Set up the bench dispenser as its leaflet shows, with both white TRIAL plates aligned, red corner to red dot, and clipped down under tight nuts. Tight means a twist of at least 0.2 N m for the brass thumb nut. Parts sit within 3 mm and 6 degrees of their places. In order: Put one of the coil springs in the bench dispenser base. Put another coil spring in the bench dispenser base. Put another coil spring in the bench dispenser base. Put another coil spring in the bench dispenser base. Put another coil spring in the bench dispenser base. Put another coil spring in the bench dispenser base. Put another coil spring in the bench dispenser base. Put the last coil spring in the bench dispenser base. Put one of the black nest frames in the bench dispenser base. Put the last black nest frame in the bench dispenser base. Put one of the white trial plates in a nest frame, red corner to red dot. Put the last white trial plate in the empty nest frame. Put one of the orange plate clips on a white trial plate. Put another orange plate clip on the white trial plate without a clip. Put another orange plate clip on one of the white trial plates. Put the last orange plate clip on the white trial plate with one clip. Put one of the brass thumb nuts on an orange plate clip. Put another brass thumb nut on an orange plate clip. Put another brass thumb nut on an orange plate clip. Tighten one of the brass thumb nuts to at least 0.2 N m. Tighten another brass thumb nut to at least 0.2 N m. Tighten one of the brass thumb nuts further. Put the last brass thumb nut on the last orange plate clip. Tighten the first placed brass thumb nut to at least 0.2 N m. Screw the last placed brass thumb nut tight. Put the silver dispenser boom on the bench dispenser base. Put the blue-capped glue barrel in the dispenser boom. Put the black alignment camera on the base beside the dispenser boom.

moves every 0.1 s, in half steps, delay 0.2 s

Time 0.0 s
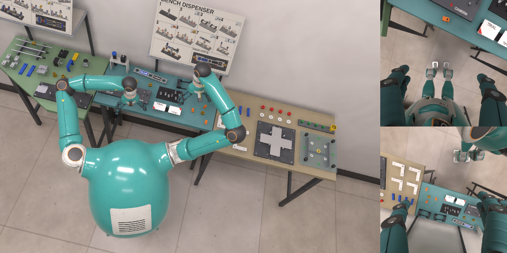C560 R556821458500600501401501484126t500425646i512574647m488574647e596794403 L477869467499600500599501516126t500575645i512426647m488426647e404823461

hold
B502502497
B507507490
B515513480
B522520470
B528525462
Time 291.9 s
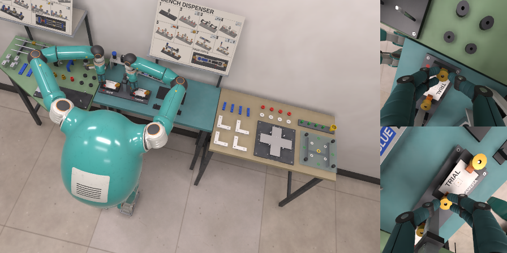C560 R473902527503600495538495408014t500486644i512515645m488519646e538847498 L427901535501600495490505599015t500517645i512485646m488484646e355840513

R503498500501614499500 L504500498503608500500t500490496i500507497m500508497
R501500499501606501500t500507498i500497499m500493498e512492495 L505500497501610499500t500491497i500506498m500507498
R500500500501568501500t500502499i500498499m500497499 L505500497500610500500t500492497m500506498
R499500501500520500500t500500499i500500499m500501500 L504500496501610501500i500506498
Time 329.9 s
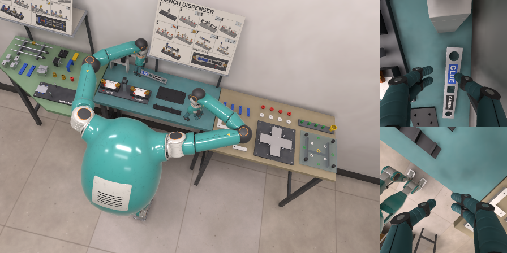C560 R563892475501600500588499547029t500477646i512522647m488522647e617834423 L483903560498600500533500594041t500530646i512472647m488472646e421847517

L518510510
L509504505
L504502504501500499500
hold
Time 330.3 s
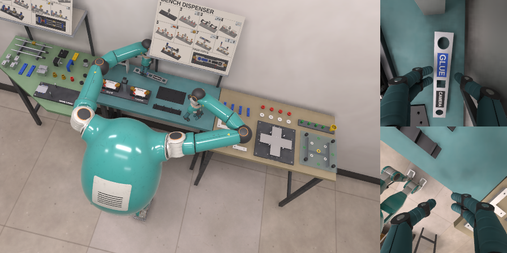C560 R563892475501600500588499547029t500477646i512522647m488522647e617834423 L490906564498600501532500595041t500530646i512472647m488471646e432849517

hold
Lt500501500
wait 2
L501506496
L504512490
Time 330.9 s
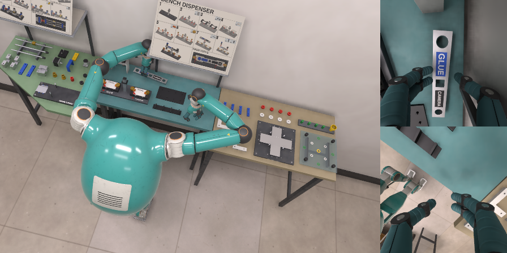C560 R563892475501600500588499547029t500477646i512522647m488522647e617834423 L490906564499600502532499595040t500529646i512472647m488471646e433849517

L504518490
L502520494499502501500
L503522497
L500518500t500496500i500505500m500504500
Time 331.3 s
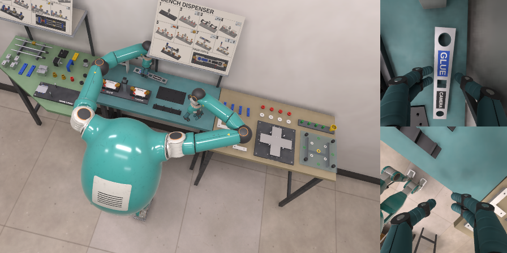C560 R563892475501600500588499547029t500477646i512522647m488522647e617834423 L491909562499600502532499595041t500530646i512472647m488471646e432850517

L500510500t500495500
Lt500495500i500505500m500505500
Lt500495500i500502500m500504500
Lt500499500i500500499m500505500
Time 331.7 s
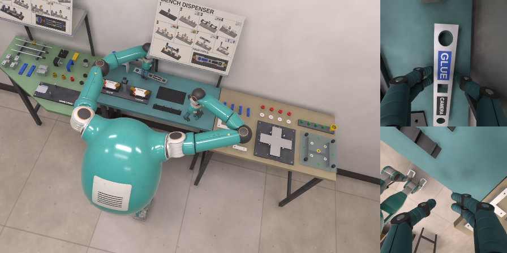C560 R563892475501600500588499547029t500477646i512522647m488522647e617834423 L491912562498600501533500594035t500526646i512475647m488474646e433852517

Lt500490497i500508498m500506498
Lt500481493i500516496m500514496
Lt500473488i500522493m500520493
L500500500
L499492499t500474489m500520494
L498482496500498500500m500520493
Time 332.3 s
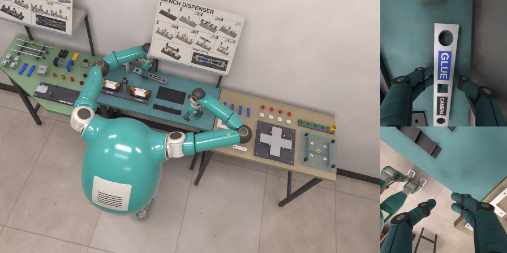C560 R563892475501600500588499547029t500477646i512522647m488522647e617834423 L491912562498600501533500594030t500524645i512477646m488476646e433852517

L492468488501494499500
L481456473501492499500
L465440455500488497500
L448428444498484496500
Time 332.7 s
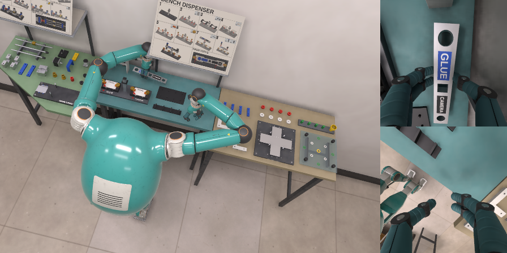C560 R563892475501600500588499547029t500477646i512522647m488522647e617834423 L490908560498600501530499595030t500523645i512477646m488476646e430850517

L434424444498486496500
L422424452497490497500
L418426460497496497500
L423430466497498497500
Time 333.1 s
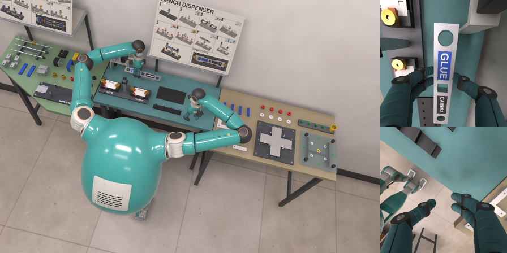C560 R563892475501600500588499547029t500477646i512522647m488522647e617834423 L477893548501600502521498598030t500523645i512477646m488476646e413843516

L436444476497498497500
L451456480
L467470486
L480480493
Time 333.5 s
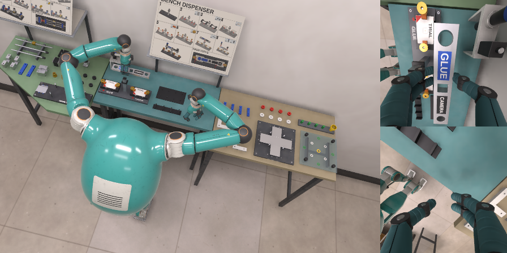C560 R563892475501600500588499547029t500477646i512522647m488522647e617834423 L462880542503600500518499598030t500523645i512477646m488476646e396837511

L488490495
L494494498
hold
L499496499
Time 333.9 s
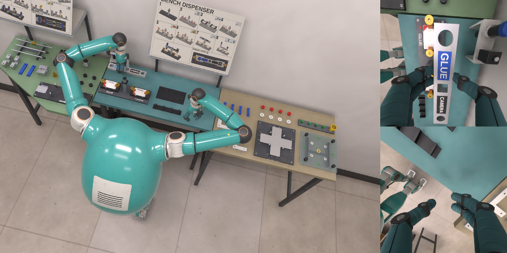C560 R563892475501600500588499547029t500477646i512522647m488522647e617834423 L458876540502600500519500598030t500523645i512477646m488476646e391835509

hold
hold
hold
L496500486
L492500469501500499500
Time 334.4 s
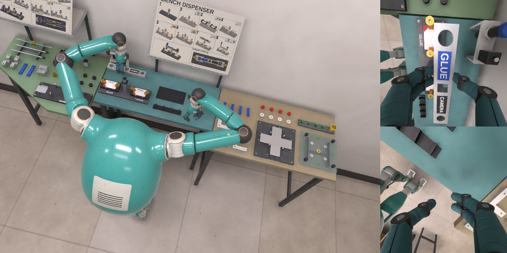C560 R563892475501600500588499547029t500477646i512522647m488522647e617834423 L457876540502600500519500598030t500523645i512477646m488476646e390834509

L490500457
L490500451
L492502461
L496504478e488494492
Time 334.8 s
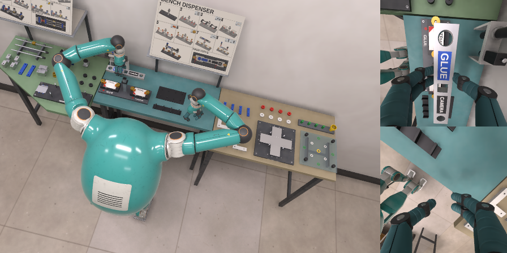C560 R563892475501600500588499547029t500477646i512522647m488522647e617834423 L456876534503600501519499598030t500523645i512477646m488476646e387834507

L498508490e496496496
L500512497
L500514500
L500512500
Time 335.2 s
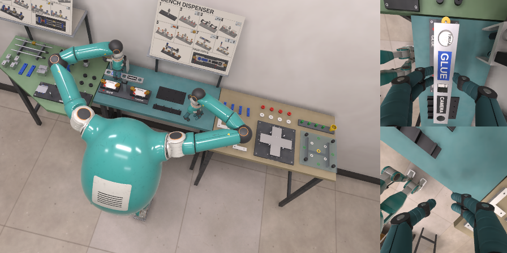C560 R563892475501600500588499547029t500477646i512522647m488522647e617833423 L455877528503600501518499598030t500523645i512477646m488476646e384833505

hold
hold
hold
L499500499
